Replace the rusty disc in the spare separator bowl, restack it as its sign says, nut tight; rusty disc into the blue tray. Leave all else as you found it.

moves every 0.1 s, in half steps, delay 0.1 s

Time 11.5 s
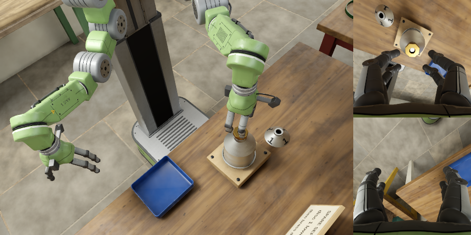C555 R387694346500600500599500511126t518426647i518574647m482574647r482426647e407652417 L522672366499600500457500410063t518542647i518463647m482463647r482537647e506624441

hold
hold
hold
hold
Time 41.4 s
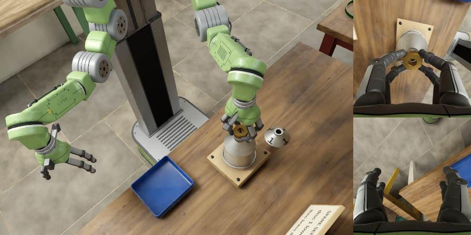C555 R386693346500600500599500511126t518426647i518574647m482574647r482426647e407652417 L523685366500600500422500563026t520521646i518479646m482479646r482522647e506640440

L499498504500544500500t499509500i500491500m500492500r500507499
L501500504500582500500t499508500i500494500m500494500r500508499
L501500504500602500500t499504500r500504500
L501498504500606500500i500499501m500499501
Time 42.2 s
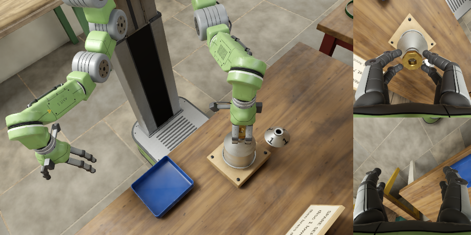C555 R386693346500600500599500511126t518426647i518574647m482574647r482426647e407652417 L523684366500600500529500596043t518529646i518471647m482471647r482529646e506638440

L499498504500606500500
L499498504500606500500
L501498504500606500500
L501498504500606500500
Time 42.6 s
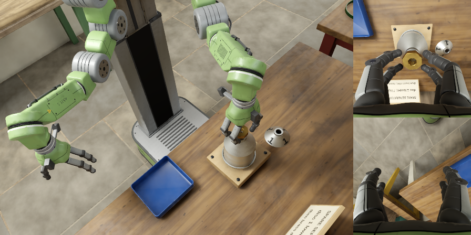C555 R386693346500600500599500511126t518426647i518574647m482574647r482426647e407652417 L523685366500600500588500547043t518529646i518471647m482471647r482529646e506637440

L501498504500606500500
L499498504500606500500
L499498504498606499500
L501498504498606499500
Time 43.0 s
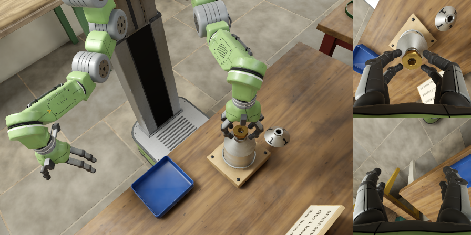C555 R386693346500600500599500511126t518426647i518574647m482574647r482426647e407652417 L523685366500600501596500471043t518529646i518471647m482471647r482529646e505635440

L501498504500606500500
L501498504500606500500
L501498504500606500500
L501498504498606499500
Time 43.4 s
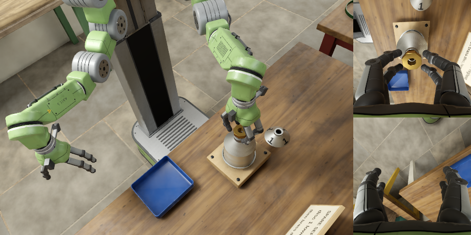C555 R386693346500600500599500511126t518426647i518574647m482574647r482426647e407652417 L523685366500600500546500411043t518529646i518471647m482471647r482529646e505633441

L501498503498606499500
L499498504500606500500
L499498504500606500500
L501498504500606500500
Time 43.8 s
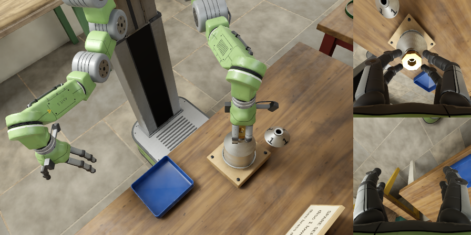C555 R386693346500600500599500511126t518426647i518574647m482574647r482426647e407652417 L523684366500600500470500405042t518529646i518471647m482471647r482529646e505630441

L501498504500606500500
L501496503498606499500
L499498504500606500500
L499498504500598500500
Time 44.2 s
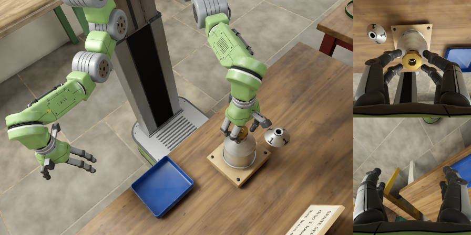C555 R386693346500600500599500511126t518426647i518574647m482574647r482426647e407652417 L523685366500600500411500454042t518529646i518471647m482471647r482529646e505627442

L501498504500562500500
hold
hold
hold
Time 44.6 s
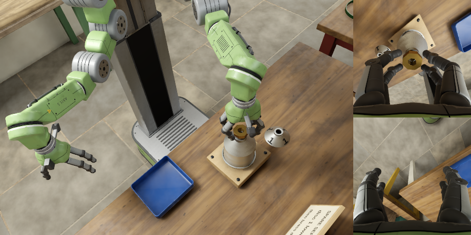C555 R386693346500600500599500511126t518426647i518574647m482574647r482426647e407652417 L523684366500600500401500489042t518529646i518471647m482471647r482529646e505625442

L499500504t500496501i500506500m500506500r500495501
L499502504r500495501
Lt500496500m500506500r500495500
Lt500494500i500506500m500506500r500494500
Lt500494500i500506500m500506500r500494500
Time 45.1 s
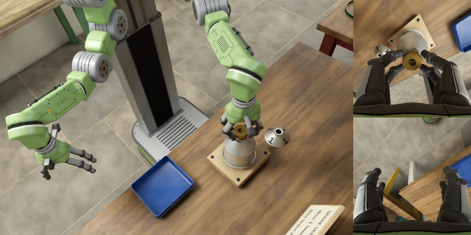C555 R386693346500600500599500511126t518426647i518574647m482574647r482426647e407652417 L523685366500600500401500489033t518525647i518476647m482477647r482525647e505626442

L501498503497494501500t500495500i500506500m500506500r500494500
L499498504497456501500t500499499i500502499m500502499r500498499
L499498504500412500500t500491497i500513495m500515495r500485495
L499498504500392500500t500482492i500526488m500527488r500473488
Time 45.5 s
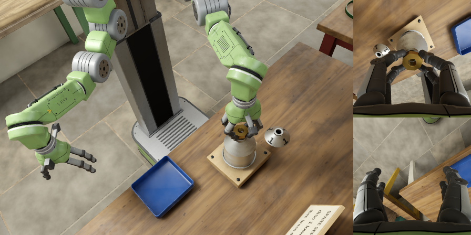C555 R386693346500600500599500511126t518426647i518574647m482574647r482426647e407652417 L523685366500600499405500468026t518521647i518479647m482479647r482522647e505628442

L499498502500390500500t500476489i500534483m500535482r500465483
L499496502500388500500r500467483
L501496503500388500500
L501496503500388500500
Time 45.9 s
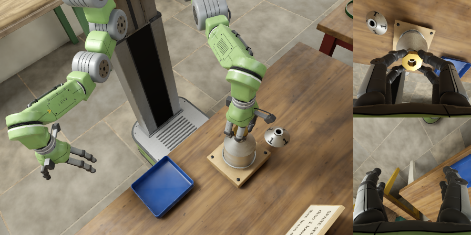C555 R386693346500600500599500511126t518426647i518574647m482574647r482426647e407652417 L523685366500600500459500409021t519518645i518481646m482482646r482518646e505631441

L501494503500388500500r500469484
L501494503500388500500
L499494502498388499500
L501494503498388499500
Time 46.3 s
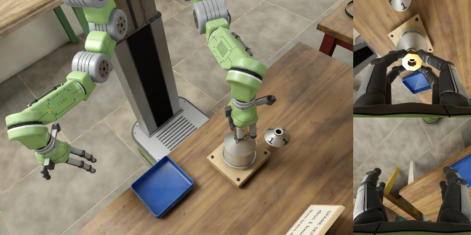C555 R386693346500600500599500511126t518426647i518574647m482574647r482426647e407652417 L523685366500600500540500408021t519518645i518481646m482482646r482518646e505634441

L501494503500390500500
L501494503500388500500
L501494503500390500500
L499494504500390500500
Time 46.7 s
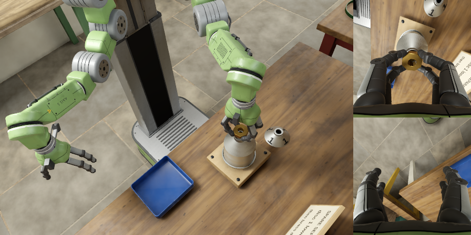C555 R386693346500600500599500511126t518426647i518574647m482574647r482426647e407652417 L523685366500600500594500467021t519518645i518481646m482482646r482518646e506636440

L501494503500388500500
L501494503500388500500
L501494504500388500500
L501494504500388500500
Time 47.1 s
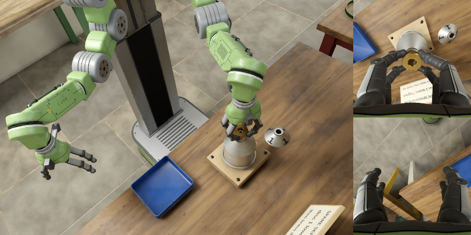C555 R386693346500600500599500511126t518426647i518574647m482574647r482426647e407652417 L523685366500600501589500546021t519518645i518481646m482482646r482518646e506637440

L499494504500388500500
L499494504500390500500
L499494504500390500500
L499494504500388500500
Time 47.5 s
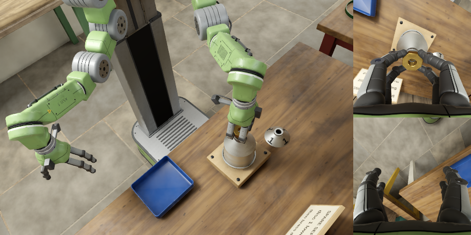C555 R386693346500600500599500511126t518426647i518574647m482574647r482426647e407652417 L523685366499600501527500596021t519518645i518481646m482482646r482518646e506638439

L501496504500396500500
L501492504500434500500
L501486504
hold
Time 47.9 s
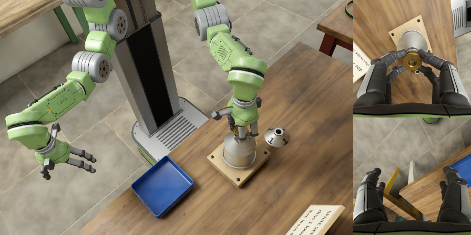C555 R386693346500600500599500511126t518426647i518574647m482574647r482426647e407652417 L523684366499600500467499594021t519518645i518481646m482482646r482518646e506638439

hold
L499496504500500500500t498479491i501532484m501532483r501469485
L499496504i501532484m501532483r501469485
L501494509i501532484m501532483r501469485
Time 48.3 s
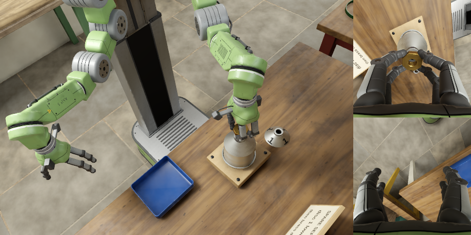C555 R386693346500600500599500511126t518426647i518574647m482574647r482426647e407652417 L523683366499600500467499594021t519518646i518481646m482482646r482518646e506638439

L508488526500508500500i501532484m501532483r501469485
L515484548500516500500i501532484m501532483r501469485
L523494569500524500500i502532484m502532483r502469485
L526512583500532500500i502532484m502532483r502469485
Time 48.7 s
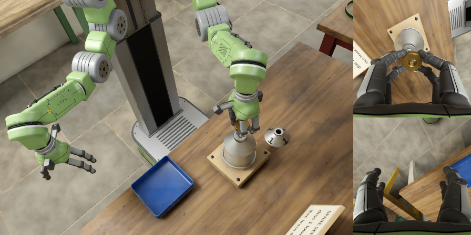C555 R386693346500600500599500511126t518426647i518574647m482574647r482426647e407652417 L525681372500600500475500597021t519518646i518481646m482482646r482518646e507644445

L526534583500538500500i502532484m502532483r502469485
L525552576502540501500i502532484m502532483r502469485
L521562567502538501500i502532484m502532483r502469485
L521568562502538501500i502532484m502532483r502469485
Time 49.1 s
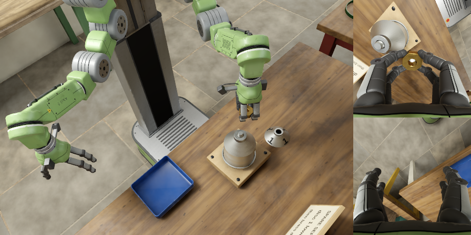C555 R386693346500600500599500511126t518426647i518574647m482574647r482426647e407652417 L530689388500600500501500600021t519518646i518481646m482482646r482518646e508656458

L521568562503538499500i502532484m502532483r502469485
L521568562501536498500i502532484m502532483r502469485
L519568562500536500500i502532484m502532483r502469485
L519568562500538500500i502532483m502532482r502469484
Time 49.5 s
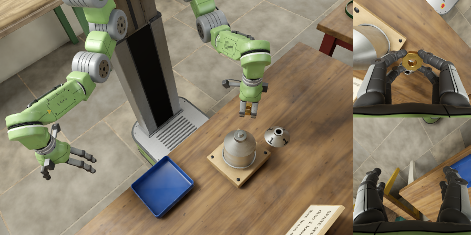C555 R386693346500600500599500511126t518426647i518574647m482574647r482426647e407652417 L535704401500600500529500596021t519518646i518481646m482482646r482518646e507667470

L518570559500538500500i502532483m502532482r502469484
L516570552500534500500i502532484m502532483r502469485
L511568536502530501500i502532484m502532483r502469484
L506558519501524498500i502532484m502532483r502469484
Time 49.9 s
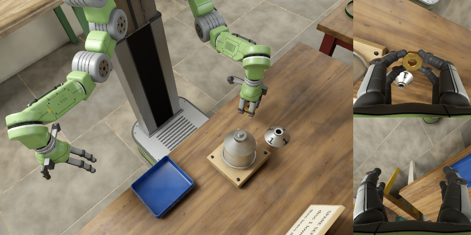C555 R386693346500600500599500511126t518426647i518574647m482574647r482426647e407652417 L538720412499600500553500585021t519518646i518482646m482482646r482518646e505674480

L502544507i502532484m502532483r502469484
L501530504500504500500i502532484m502532483r502469484
L501514504i502532484m502532483r502469484
Li502532484m502532483r502469484
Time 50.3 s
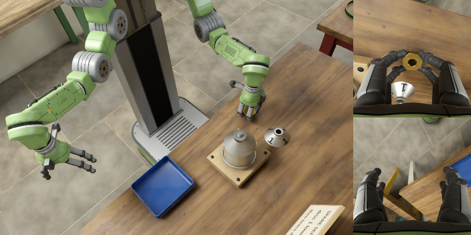C555 R386693346500600500599500511126t518426647i518574647m482574647r482426647e407652417 L539729413500600501560499580021t519518646i518482646m482482646r482518646e505675481

L499498502i502532484m502532483r502469484
Li502532484m502532483r502469484e499472504
Li502532484m502532483r502469484
Li502532484m502532483r502469484
Lt499484493i502525489m502525488r502476489
L501496504t500494498i501509497m501509497r501491497
L501494504t500501500i500499500m500499500r500501500
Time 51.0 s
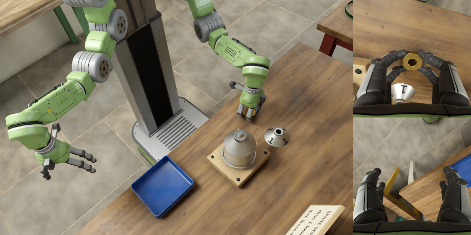C555 R386693346500600500599500511126t518426647i518574647m482574647r482426647e407652417 L539729413500600501560499580021t519519646i518481646m482482646r482519646e505675481

Lt500501500i500499500m500499500
Lt500502500i500499500m500499500r500501500
Lt500502500i500499500m500498500r500501500
L500494500t499505500i500495500m500494500r500505500
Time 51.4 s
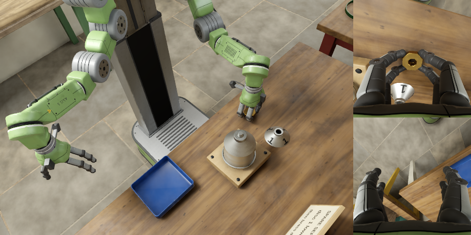C555 R386693346500600500599500511126t518426647i518574647m482574647r482426647e407652417 L539729413500600501560499580027t520521646i518479646m482480646r482522646e505675481

L500474500498504499500t499507500i500493500m500492500r500507500
L499448497498510499500t499506500r500507500
L493426485500520500500m500497500r500503500
L488414468502532501500t500500501i500499500
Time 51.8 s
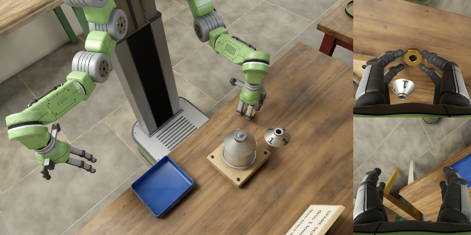C555 R386693346500600500599500511126t518426647i518574647m482574647r482426647e407652417 L539721412500600500564500577040t519528646i518472646m482472646r482528647e505673479

L482412454502538501500t500499500
L482414443500538500500t500499500
L478416440500538500500
L480416442500540500500
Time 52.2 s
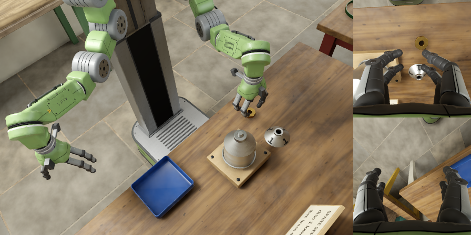C555 R386693346500600500599500511126t518426647i518574647m482574647r482426647e407652417 L535703401501600501582499557040t519528646i518472646m482472646r482528647e507662468

L480416442499540502500
L478416442499538502500
L476424435500538500500
L472436427498538499500
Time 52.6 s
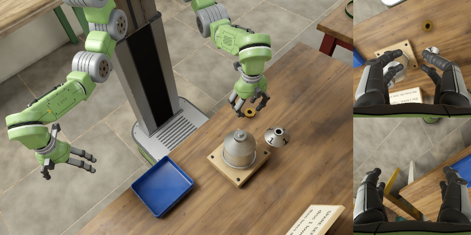C555 R386693346500600500599500511126t518426647i518574647m482574647r482426647e407652417 L530685388500600501595500531040t519528646i518472646m482472646r482528647e507646455

L471464418498538499500
L470494416498538499500
L477526433497532501500
L485550459497522501500
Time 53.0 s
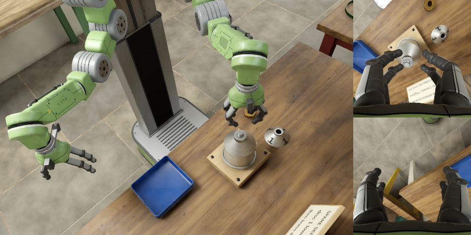C555 R386693346500600500599500511126t518426647i518574647m482574647r482426647e407652417 L524680370500600502600499502040t519528646i518472646m482472646r482528647e506636441

L493556483498512499500
L499546497
L501528504
hold
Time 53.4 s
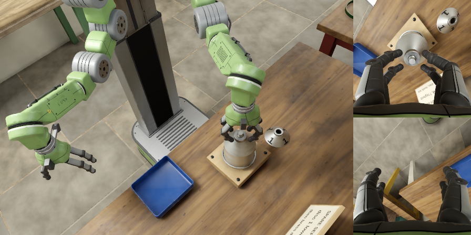C555 R386693346500600500599500511126t518426647i518574647m482574647r482426647e407652417 L523690366500600502600500494040t519528646i518472646m482472646r482528647e505638440

hold
Le501484504
Le501482504
hold
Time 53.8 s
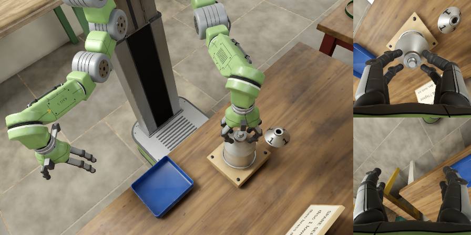C555 R386693346500600500599500511126t518426647i518574647m482574647r482426647e407652417 L523691366501600501600499495040t519528646i518472646m482472646r482528647e505637441

hold
L501500504497500501500t500498500i500502500m500503500r500497500
Lt500495500i500505500m500505500r500495500
L501500504r500495500
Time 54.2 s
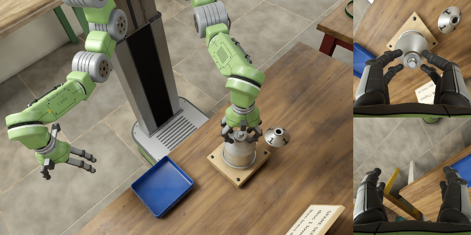C555 R386693346500600500599500511126t518426647i518574647m482574647r482426647e407652417 L523691366500600500600500495038t519527646i518473646m482473646r482527647e505638441

Lt500495500i500505500m500505500r500495500
Lt500495500i500505500m500505500r500495500
Lt500495500i500505500m500505500r500495500
Lt500495500i500505500m500505500r500495500
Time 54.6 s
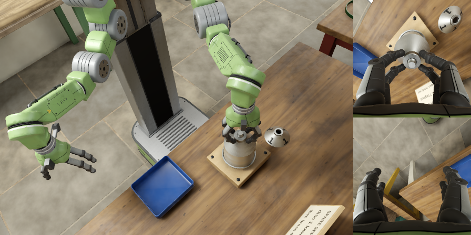C555 R386693346500600500599500511126t518426647i518574647m482574647r482426647e407652417 L523691366500600500600500495026t519520646i518479646m482479646r482521647e505638441

Lt500501500i500505500m500505500r500495500
Lt500499500i500501500m500501500r500499500
Lt500491496i500512495m500512495r500488495
Lt500483494i500521491m500521491r500478491
Lt500482493i500523490m500523490r500477490
Lm500521491r500479491
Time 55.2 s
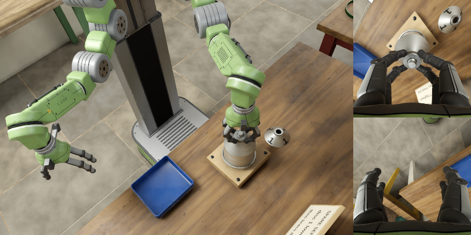C555 R386693346500600500599500511126t518426647i518574647m482574647r482426647e407652417 L523691366500600500600500495019t519517646i518482646m482484646r482516646e505638441

hold
L501496504t499485494i500523490
L501494504m500522490r500478490
L499486504t498484493i500525489m500523489r500476489
L499472504t498482492i500528487m500526487r500474487
L501452504t498480490i500530485m500529485r500471485
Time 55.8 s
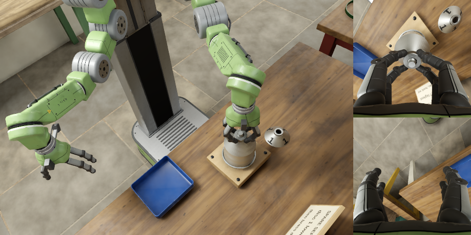C555 R386693346500600500599500511126t518426647i518574647m482574647r482426647e407652417 L523690366500600500600500495017t520515646i518482646m482484646r482516646e505637441

L501434504i500531484
L501418504
L499408504
L499406504
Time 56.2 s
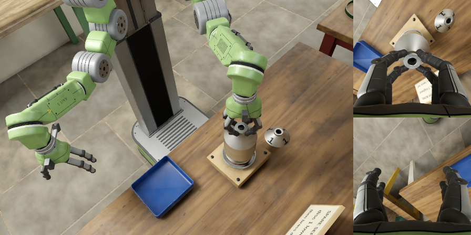C555 R386693346500600500599500511126t518426647i518574647m482574647r482426647e407652417 L523676366500600500600500495016t520515646i518482646m482486645r482516646e506629440

L502406505500502500500
L516410516500508500500
L534418531500518500500
L557454549500524500500
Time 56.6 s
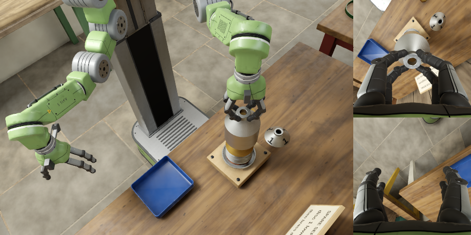C555 R386693346500600500599500511126t518426647i518574647m482574647r482426647e407652417 L525657367500600499600500491016t520515646i518482646m482486645r482516646e508616440

Re499502497 L578486563500528500500e534482541
L584514569502528501500
L582526569502528501500
L577540565501528498500
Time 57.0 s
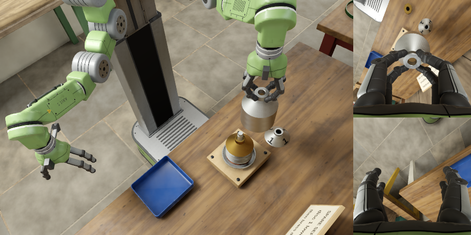C555 R386693346500600500599500511126t518426647i518574647m482574647r482426647e407653417 L541655380499600500596500471016t520515646i518482646m482486645r482516646e515617450

L577544560501530498500
L573548559500530500500
L572548561500528500500
L574550561501528498500
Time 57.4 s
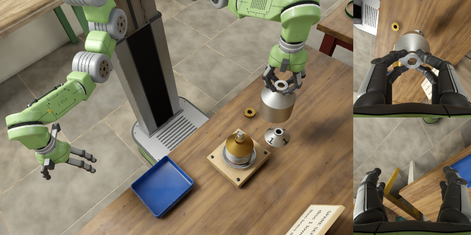C555 R386693346500600500599500511126t518426647i518574647m482574647r482426647e407653417 L557665392499600499587500451016t520515646i518482646m482486645r482516646e521624459

L576548562501528498500
L574548561500528500500
L574548561500528500500
L575548560501528498500
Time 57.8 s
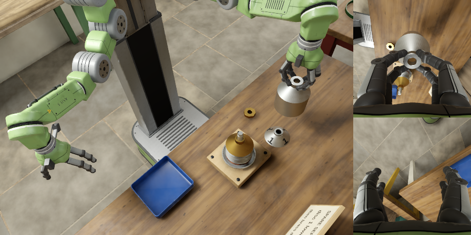C555 R386693346500600500599500511126t518426647i518574647m482574647r482426647e407653417 L573676405499600500575500433016t520515646i518482646m482486645r482516646e528630466

L573548559501528498500
L567554557500528500500
L561560551500528500500
L539560535501522498500
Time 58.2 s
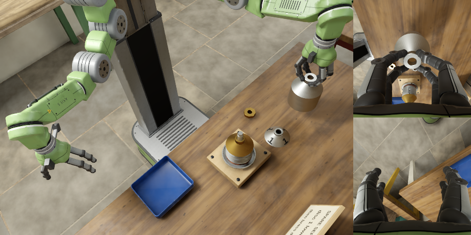C555 R386693346500600500599500511126t518426647i518574647m482574647r482426647e407653417 L588688417499600500559501419016t520515646i518482646m482486645r482516646e534634470

L518556517499514497500
L504542506
L499528504
L497512503
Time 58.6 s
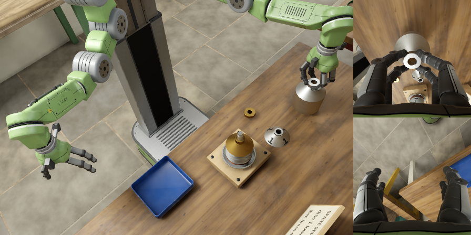C555 R386693346500600500599500511126t518426647i518574647m482574647r482426647e407653417 L593700420500600500551500414016t520515646i518482646m482486645r482516646e535639472

hold
hold
Lt499481491i500530485m500526486
L499496502t499488494i500522490m500518491r500480490
Lt499501499i500505498m500501499r500497498
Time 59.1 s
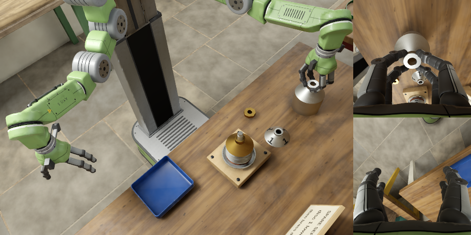C555 R386693346500600500599500511126t518426647i518574647m482574647r482426647e407653417 L593701420500600500552500414016t520514645i518482646m482486645r482516646e535639472

Lt499511501i500492500m500489501r500509500
Lt499512501i500490501m500486502r500511501
L499492502t498511501i500489501m500485502r500512501
L497476501501502498500t499505501i500494501m500492501r500506501
